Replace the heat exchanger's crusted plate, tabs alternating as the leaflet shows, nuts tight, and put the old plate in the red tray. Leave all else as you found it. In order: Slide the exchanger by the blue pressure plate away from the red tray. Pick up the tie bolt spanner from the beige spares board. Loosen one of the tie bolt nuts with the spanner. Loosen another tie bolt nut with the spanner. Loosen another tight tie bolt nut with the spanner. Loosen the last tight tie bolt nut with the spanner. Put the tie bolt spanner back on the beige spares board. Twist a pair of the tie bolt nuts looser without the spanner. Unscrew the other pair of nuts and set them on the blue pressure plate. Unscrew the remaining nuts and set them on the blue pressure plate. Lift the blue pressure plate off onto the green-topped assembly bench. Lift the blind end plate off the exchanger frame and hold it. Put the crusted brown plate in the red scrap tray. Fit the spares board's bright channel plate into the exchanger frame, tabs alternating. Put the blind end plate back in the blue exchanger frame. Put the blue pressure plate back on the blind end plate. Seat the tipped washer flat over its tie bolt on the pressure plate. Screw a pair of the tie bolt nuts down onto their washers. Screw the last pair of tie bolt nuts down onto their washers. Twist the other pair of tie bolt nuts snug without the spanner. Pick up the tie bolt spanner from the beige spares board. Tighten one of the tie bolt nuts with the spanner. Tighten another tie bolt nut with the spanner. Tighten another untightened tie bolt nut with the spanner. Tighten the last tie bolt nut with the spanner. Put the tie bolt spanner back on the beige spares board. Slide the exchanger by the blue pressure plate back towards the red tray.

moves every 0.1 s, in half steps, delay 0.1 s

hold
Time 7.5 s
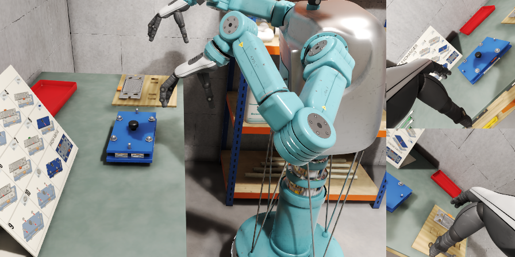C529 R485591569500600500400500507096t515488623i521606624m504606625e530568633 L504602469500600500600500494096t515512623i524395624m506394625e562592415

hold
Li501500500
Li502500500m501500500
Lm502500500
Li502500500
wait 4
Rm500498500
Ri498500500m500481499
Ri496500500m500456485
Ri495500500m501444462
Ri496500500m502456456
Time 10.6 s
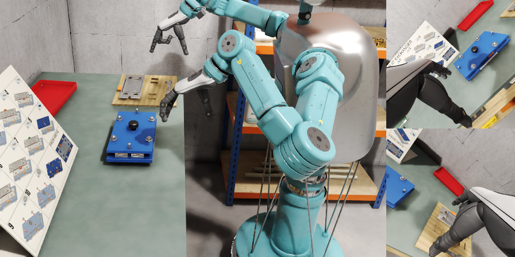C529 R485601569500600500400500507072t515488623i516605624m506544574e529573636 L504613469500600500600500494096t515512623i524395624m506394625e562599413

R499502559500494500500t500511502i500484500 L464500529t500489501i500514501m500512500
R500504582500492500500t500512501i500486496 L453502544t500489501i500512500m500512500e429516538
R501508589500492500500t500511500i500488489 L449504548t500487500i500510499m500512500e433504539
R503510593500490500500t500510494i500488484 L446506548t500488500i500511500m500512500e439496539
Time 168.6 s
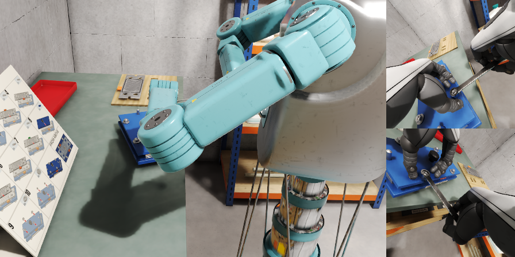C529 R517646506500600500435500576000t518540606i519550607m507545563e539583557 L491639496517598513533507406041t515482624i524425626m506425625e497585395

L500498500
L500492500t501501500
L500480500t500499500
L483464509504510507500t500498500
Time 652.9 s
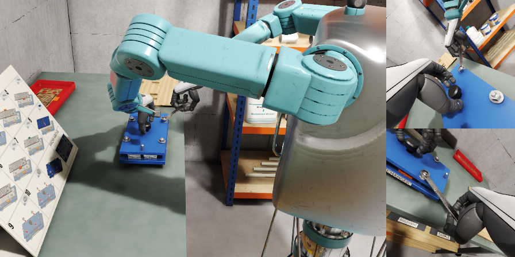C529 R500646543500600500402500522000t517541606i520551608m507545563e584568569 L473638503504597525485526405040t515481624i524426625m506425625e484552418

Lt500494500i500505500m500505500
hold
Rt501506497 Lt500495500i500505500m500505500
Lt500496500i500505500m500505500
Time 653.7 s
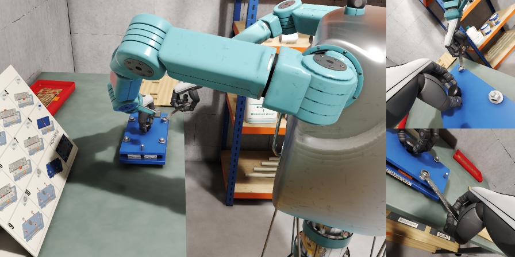C529 R500646543500600500402500522000t517541606i520551608m507545563e584568569 L473638503504597525485526405027t515476625i524434626m506433625e484552418

Lt503471490i498512496m500512494
Rt502507496i501493495 Lt505459482i497519492m499519491
Lt505462483i497520492m499519491
Lm499520491e497508492
L499500501
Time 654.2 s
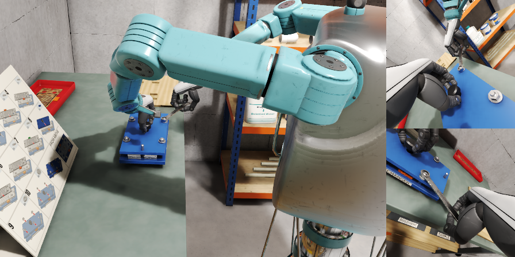C529 R500646543500600500402500522000t517541606i519551608m507545563e584568569 L473638503504597525485525404022t515471624i524435625m506434625e484552418

Lt505463483
hold
hold
L501508501
R501502499500502500500 L501516501
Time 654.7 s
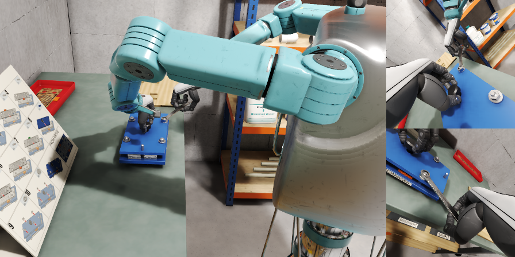C529 R500646543500600500402500522000t517541606i519551608m507545563e584568569 L473638503504597525485525404021t515471624i525435625m507434625e484553417

R510506493500512500500 L500524500
R519510485500524500500 L500530500
R525508482500532500500e497512497 L500534500t505462482i496519493
R523504481500532500500i502492495 L501538501
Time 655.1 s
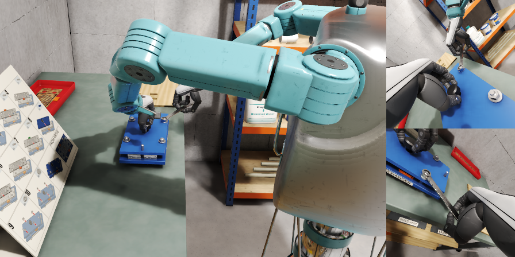C529 R503647541500600500406500533000t517541606i519551608m507545563e584570569 L473639503504596526485526405021t515471624i525436625m507435625e484554417

R521502478500532500500 L501538501
R519502477499532499500 L501542501
R516502477499532499500
R516502477500530500500
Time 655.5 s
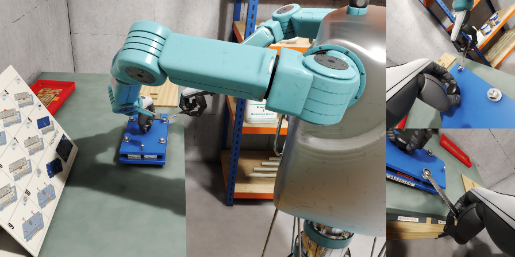C529 R508647536500600500416500554000t517541606i519551608m507545563e581573567 L473639503504596526485526405020t515470623i524435625m507434625e484555417

R513502474500530500500 L500542503
R513502471500532500500t501503499i501496498m500501498 L500542506
R510502471501532499500t501501499i501497498m500499500e467514477 L500542508
R509502473501530499500t501500499i501498498m500499502e465512476
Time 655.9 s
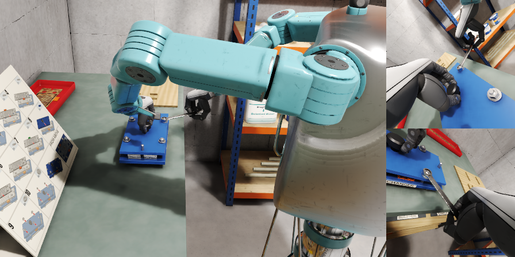C529 R512647530499600500430499571000t517541606i519551608m507546562e576577563 L473639503504597526485526405020t516470623i524435625m507435625e484555418

R506502473499530499500m500498504e465514473 L499542510
R503502470499532499500m500499504 L500542511
R500502470500532500500m500500503 L499542513e500542500
R499504472500528500500 L499542516e500544500
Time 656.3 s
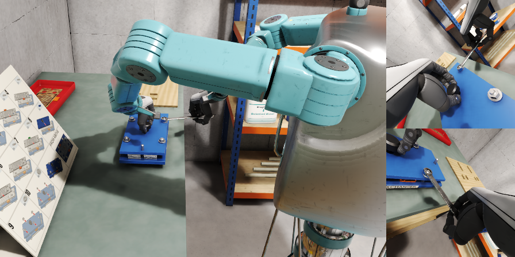C529 R514647523500600500448500585000t517540605i520552608m507544566e569580557 L473639503504597525485525404020t516471623i524435625m507435624e484555418

R498504482500518500500m500500502
R495504511499494499500 L496504504500500500500
hold
hold
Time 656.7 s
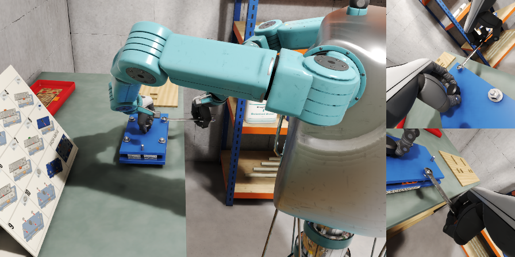C529 R514647522500600500454500589000t517540605i520552608m507544568e569581556 L473639504505597523484524404021t516472623i524436625m507436624e484554418

Ri500498499 L496506504
hold
L496506504
L497504503
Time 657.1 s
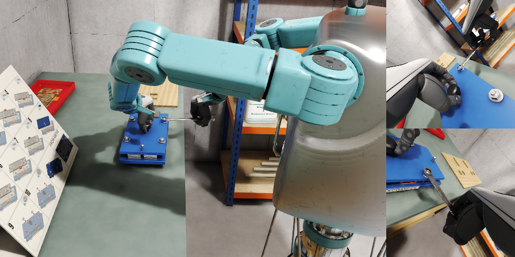C529 R514647522500600500453500588000t517540605i520552608m507544568e569581556 L473639504505597524484525404021t516472623i524436625m507436624e484554418

L497502500
L499502499
L499504499
R500500500500498500500 L499512499501498499500
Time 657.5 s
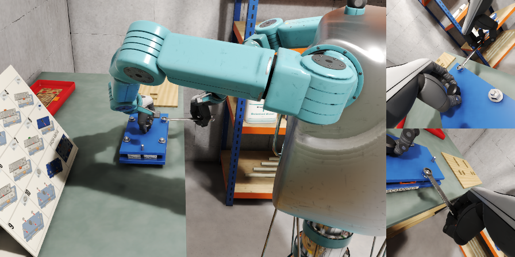C529 R514647522500600500453500588000t517540605i520552608m507544568e569581556 L473639504504597524484525404021t516472623i524436625m507436624e484555417

R499502499 L499522499503496500500
R498502496500502500500i500499499 L499528501
R498502493500508500500 L497534503
R497502489500512500500 L497536506
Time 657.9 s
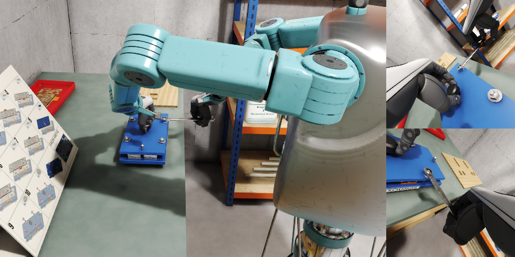C529 R514647521500600500453500588000t517540605i519552608m507544568e568581556 L473639503504597526486526405021t515471623i524436625m507435625e483556416

R497504486500516500500i501497499 L497538506
R497504486500516500500 L499538507
R497504486500514500500 L497538509
R495502487499512499500t500503499i500495497
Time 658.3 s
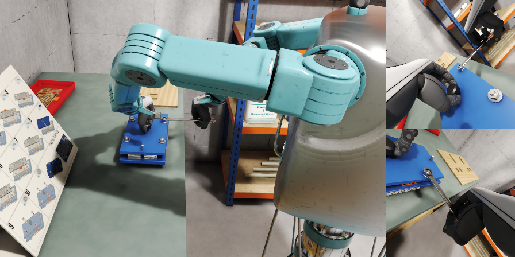C529 R514647519499600500463499593000t517540605i520553608m507544568e565584552 L473639503504597525485526404020t516471623i524436625m507435625e484555417

R495502487499510499500t501506497i501492495m500500499
Rt501504498i501494496m500500497
R496504499500502500500t501501500i500496498
Rm500500499
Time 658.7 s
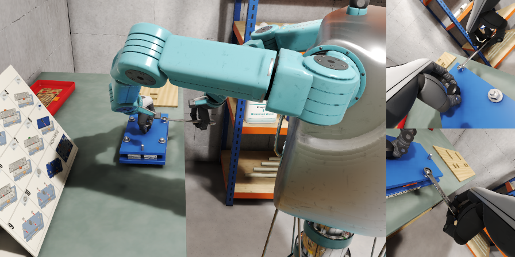C529 R514647517500600500469500595000t518541605i522552608m507544566e564585550 L473639504504597525485525404020t516471623i524436625m507436624e484555417

Rt500501500i498497499m500500501
Rt500501500
R496502499501504499500i500497498m500500502e490492493
R496502493501510499500e483490486
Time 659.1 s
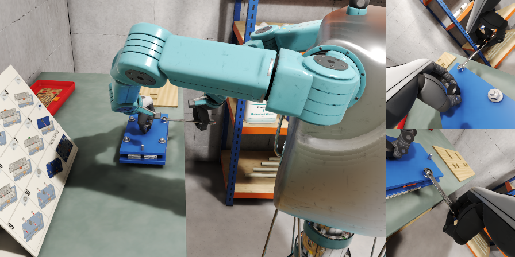C529 R514647516500600500469500595000t517541606i519552609m507544566e563585550 L473639504504597525485525404020t516471623i524436625m507436624e484555417

R494502489500512500500e481492482
R494504486499514499500e481496482
R494504489500510500500e485496486
R496504496500504500500
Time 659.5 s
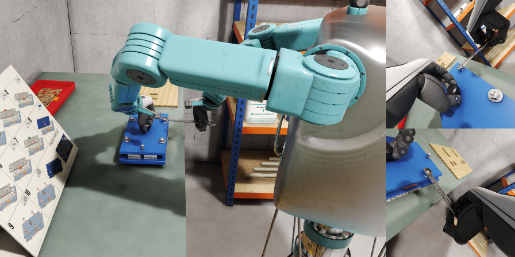C529 R514647514500600500478500598000t517541606i519553609m507544567e560583547 L473639504504597525485525404020t516471623i524436625m507436624e484555417

hold
R496502502
hold
R496504499500502500500
R493504493500504500500i501495498e491498489
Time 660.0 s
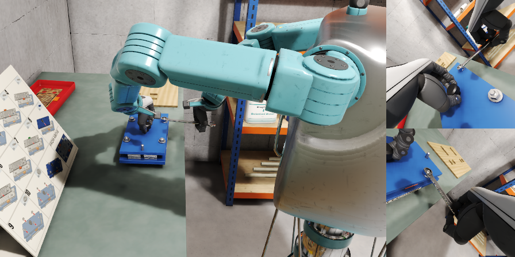C529 R514647514500600500479500598000t517541606i519553609m507544567e559583546 L473639504504597525485525404020t516471623i524436625m507436624e484555417

R491504486500508500500e484494482
R490502482500514500500e479496475
R490504485500516500500t500502499i500495497e481496477
R491502492
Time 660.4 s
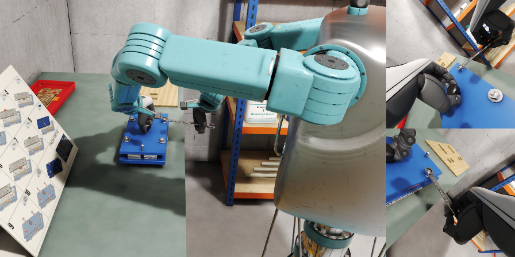C529 R513647511500600500487499599000t517541606i520553609m507544567e556582542 L473639504504597525485525404020t516471623i524436625m507436624e484555417

hold
Rt501502500
R494504500
hold
R493504496500504500500
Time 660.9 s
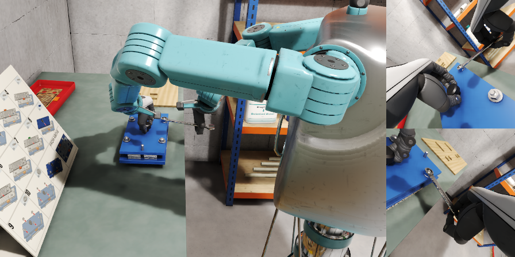C529 R513647510500600501489499599000t517541606i519553609m507544567e556582542 L473639504504597525485525404020t516471623i524436625m507436624e484555417

R491502489500508500500
R490502485499510499500t500501499
R488504486499512499500
R490504490
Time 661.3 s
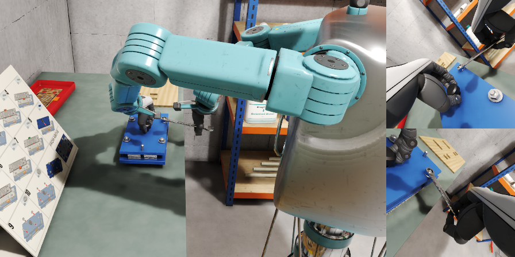C529 R512647508500600500496500600000t517541606i519553609m507544567e554584538 L473639504504597525485525404020t516471623i524436625m507436624e484555417

hold
R493502499500500500500
hold
R494504500
R493504499500502500500
R490504493500508500500
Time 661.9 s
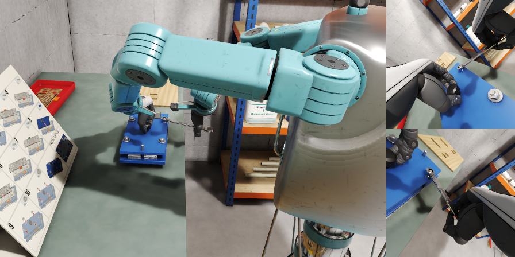C529 R511647507500600500498500600000t517541606i519553609m507544567e554584537 L473639504504597525485525404020t516471623i524436625m507436624e484555417

R485502486500514500500
R484504482500518500500e484498471
R484504485500518500500e482494472
hold
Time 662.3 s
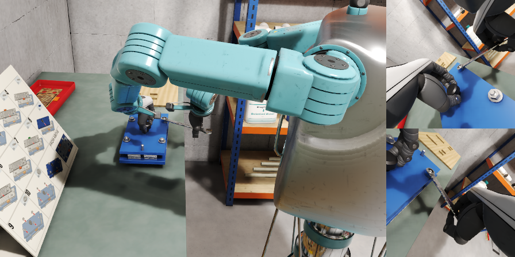C529 R510647504500600500509500600000t517541606i519553609m507544567e551584533 L473639504504597525485525404020t516471623i524436625m507436624e484555417

hold
R494502500
hold
hold
R491504497500506500500
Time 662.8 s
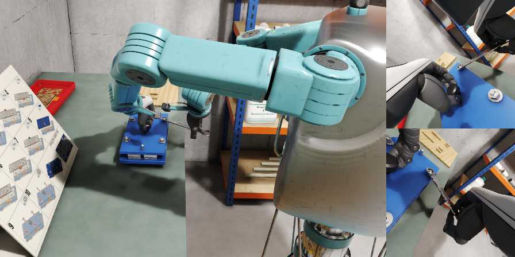C529 R509647503500600501512499599000t517541606i519553609m507544567e550584532 L473639504504597525485525404020t516471623i524436625m507436624e484555417

R489504495500512500500e490494482
R486504489499518499500e488496475
R486502489500518500500e489498473
R488502492500514500500
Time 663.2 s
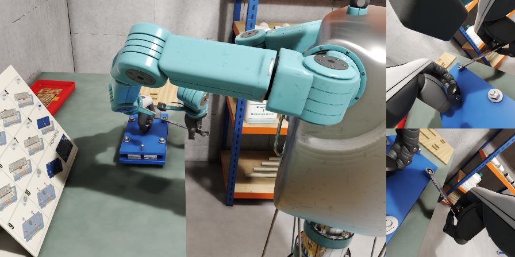C529 R508647502500600500523500597000t517541606i519553609m507544567e549584528 L473639504504597525485525404020t516471623i524436625m507436624e484555417

hold
R493504499
hold
hold
R502504510500490500500 L499534507
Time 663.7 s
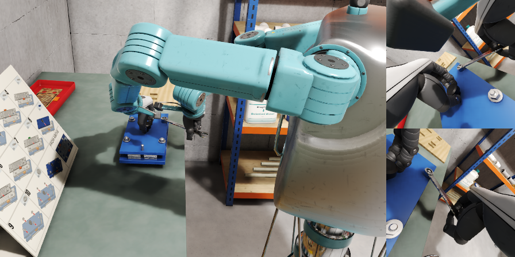C529 R507647501500600500526500597000t517541606i519553609m507544567e548584527 L473639504504597525485525404020t516471623i524436625m507436624e484555417

R509504520500480500500 L499530504
R512502528500474500500 L499526501
R512502531500472500500i501497498 L500520500
R511502532500472497500t501501499i501498498 L500512500
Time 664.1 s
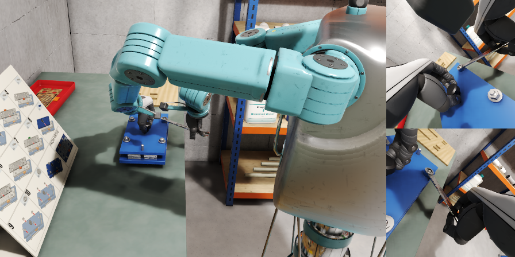C529 R510647505499600500512500599000t517541606i519551608m507544567e551582534 L473639503504597525485526404020t516471623i524436625m507435624e483555416

R508502529500476497500t501504498i501496497 L500506500
R505500518500486500500t501507496i501493495m500500499 L500504500
Rm500500497
Rt501507497
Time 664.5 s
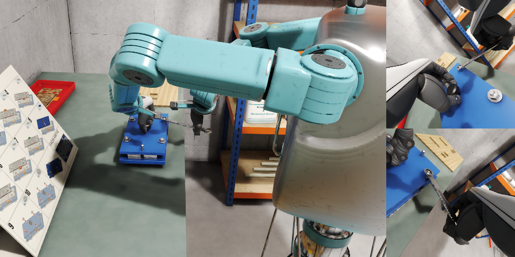C529 R511647509500600500498500600000t517541605i519551608m507544567e554581539 L473639503504597526485526404021t515471623i524436625m507435625e483555416

Rm500500497
Rm500501498
L499502499t502480494i499510497m499510496
Rt501505498i501495497m500501498 L499498499t501500500i500501500m500501500
Rt501501500i501499499 L499496499t500501500i500499500m500499500
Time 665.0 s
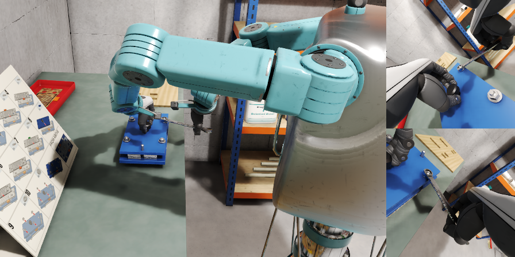C529 R511647509500600500498500600000t517541605i519551608m507545563e554581539 L473639503504597526486526405021t515472623i524435625m506435625e483555415

Rm500500501 L497494500t500501500i499498500m500499500
Rt500500499m500499504 L500488500t500501499m500499499
L500478500t500502499i500498499m500498499
Rt500501499m500499503 L507468513496504496500t500506500i500494500m500493500
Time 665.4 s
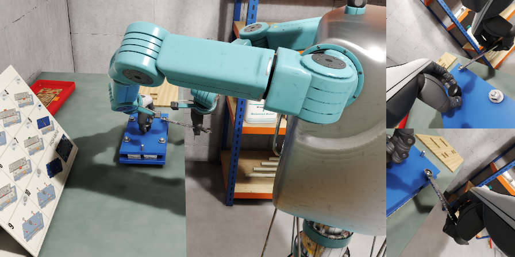C529 R511647509500600500498500600000t517540606i520552608m507544565e554581539 L473637503504597526486526405027t515475623i523432625m506433625e483553415

Rm500500502 L522456535486512492500t500506501m500494501e524454559
L534462554476518488500e541462591
L542486564470522485500t500501501i500499500e550502607
L542512561470522485500e553544604
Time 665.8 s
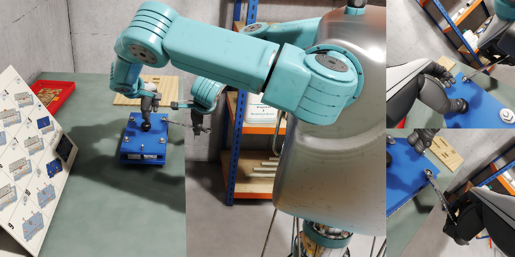C529 R511647509500600500498500600000t517540605i520552608m507544567e553581539 L478630511512598514478516404039t515480624i524427625m506427625e490547431

L534528551473520488500e551578586
L524530536477514492500e546586568
L513520518e530554539
L503506506497502500500e510518512
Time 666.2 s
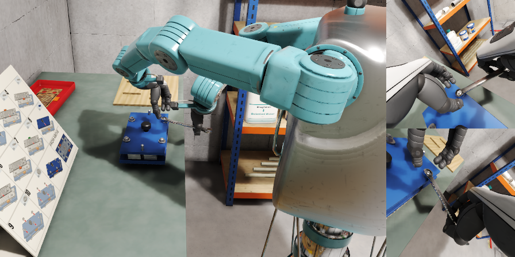C529 R511647509500600500498500600000t517540605i520552608m507544567e554581539 L485635519520598494467501406038t515480624i524427625m506427625e499562446

hold
hold
hold
hold
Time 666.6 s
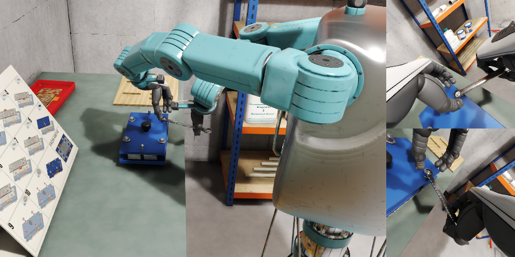C529 R511647509500600500498500600000t517540605i520552608m507544567e554581539 L485635519520598493466500406038t515480624i524427625m506427625e499562446

R500498497500502500500 L503512500504502498500t500496500i500504500m500504500
R501496496500504500500 L503522500506504497500t500495499i500502499m500503499
R501498496500504500500 L503526500506504497500t501483496i499508498m500508497
L501520499t500498500i500502500m500502500
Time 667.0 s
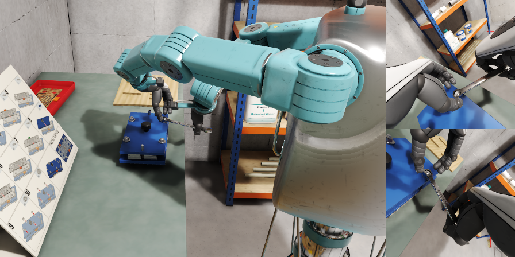C529 R511647509500600500500500600000t517540605i520552608m507544567e553581539 L485638519521598495465503406031t515476624i524430625m506430625e500566445

L501512499t501491498i500504500m500505499
Lt501484495i499508498m500509497
Lt502479493i499511497m500511496
Lt499508502i501497501m500496502
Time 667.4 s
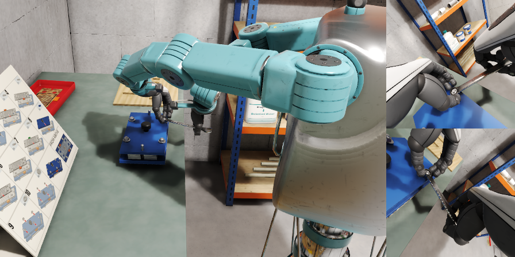C529 R511647509500600500500500600000t517540605i520552608m507544567e553581539 L485640519521598496464504407014t516466622i523436624m506437623e500567445

Lt499512503i501494502m500493503
Lt499513503i501494502m500492503
Lt499507501i500497501m500496501
L500500500t500494500i500505500m500505500
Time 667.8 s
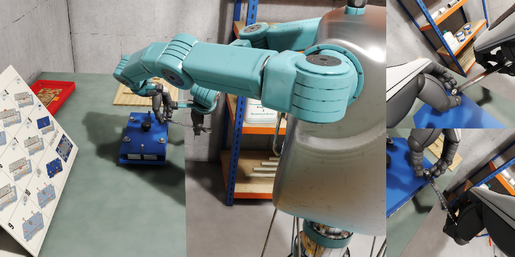C529 R511647509500600500500500600000t517540605i520552608m507544567e553581539 L485640519521598496464504407030t515476625i524431626m506431625e500567445

L501500501m500505500e497508497
L503502503i500506500m500505500
Lt500496499i500503499m500502499
Lt501489497i499505498m500505498
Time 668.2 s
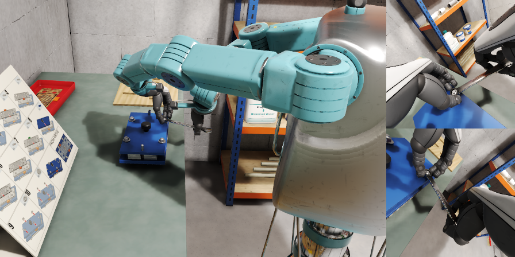C529 R511647509500600500500500600000t517540605i520552608m507544567e553581539 L485640520521598496464504407019t515471625i524437626m506436625e500568445

L500500500t502482494i498508497m500508497
Lt502481494i499508498m500508497
Li499507498
Li499507498
